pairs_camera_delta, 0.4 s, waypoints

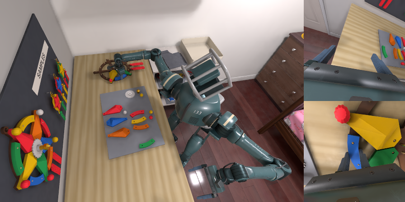R -277 -212 1450, -5 59 81, -54 -69 47, 28. L 211 401 793, -79 44 43, -22 -86 46, 110. Base. Camera 1077, 5 -59 -81

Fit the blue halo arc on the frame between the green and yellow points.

R: position x=+1 y=+1 z=+1 rotation rx=+0.1 ry=+0.4 rz=-0.3 grip=+12 | L: position x=+0 y=-1 z=-1 | base forward=+0 left=+0 turn_left=+0.0
